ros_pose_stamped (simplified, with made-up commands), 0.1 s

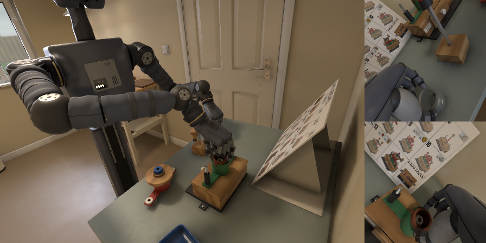R 612 95 126, 0 -1 -100, 94 33 0, 24, tips 15 20 124, 15 75 125, 6 44 65, -10 41 58, -22 41 52. L 399 331 42, -1 0 -100, -91 42 1, 26, tips 15 -18 124, 15 -73 125, 7 -45 63, -10 -42 57, -22 -42 52. Camera 884 -278 483, -68 59 -43, 70 70 -13
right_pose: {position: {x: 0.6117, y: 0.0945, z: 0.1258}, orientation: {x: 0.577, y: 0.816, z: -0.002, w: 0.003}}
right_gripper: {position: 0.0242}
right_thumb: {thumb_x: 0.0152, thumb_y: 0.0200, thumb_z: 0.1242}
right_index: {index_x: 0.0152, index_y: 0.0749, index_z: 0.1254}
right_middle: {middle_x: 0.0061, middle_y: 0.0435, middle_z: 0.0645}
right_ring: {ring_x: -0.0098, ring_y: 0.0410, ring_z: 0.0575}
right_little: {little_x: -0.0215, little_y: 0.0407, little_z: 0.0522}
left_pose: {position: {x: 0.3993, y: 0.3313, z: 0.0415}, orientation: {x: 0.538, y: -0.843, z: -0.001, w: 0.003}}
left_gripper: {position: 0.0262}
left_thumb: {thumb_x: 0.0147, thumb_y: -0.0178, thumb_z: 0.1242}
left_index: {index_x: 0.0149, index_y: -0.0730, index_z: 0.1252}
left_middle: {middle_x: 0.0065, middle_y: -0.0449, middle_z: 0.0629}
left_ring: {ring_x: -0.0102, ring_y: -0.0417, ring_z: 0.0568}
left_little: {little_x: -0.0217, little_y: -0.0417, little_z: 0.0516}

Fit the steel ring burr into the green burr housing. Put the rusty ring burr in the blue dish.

right_pose: {position: {x: 0.6120, y: 0.0948, z: 0.1502}, orientation: {x: 0.577, y: 0.817, z: -0.002, w: 0.003}}
right_gripper: {position: 0.0096}
right_thumb: {thumb_x: 0.0158, thumb_y: 0.0291, thumb_z: 0.1227}
right_index: {index_x: 0.0159, index_y: 0.0655, index_z: 0.1234}
right_middle: {middle_x: 0.0061, middle_y: 0.0445, middle_z: 0.0627}
right_ring: {ring_x: -0.0099, ring_y: 0.0412, ring_z: 0.0571}
right_little: {little_x: -0.0213, little_y: 0.0411, little_z: 0.0517}
left_pose: {position: {x: 0.3998, y: 0.3311, z: 0.0805}, orientation: {x: 0.537, y: -0.843, z: -0.001, w: 0.002}}
left_gripper: {position: 0.0112}
left_thumb: {thumb_x: 0.0151, thumb_y: -0.0280, thumb_z: 0.1229}
left_index: {index_x: 0.0160, index_y: -0.0626, index_z: 0.1234}
left_middle: {middle_x: 0.0065, middle_y: -0.0450, middle_z: 0.0627}
left_ring: {ring_x: -0.0104, ring_y: -0.0419, ring_z: 0.0566}
left_little: {little_x: -0.0215, little_y: -0.0417, little_z: 0.0511}
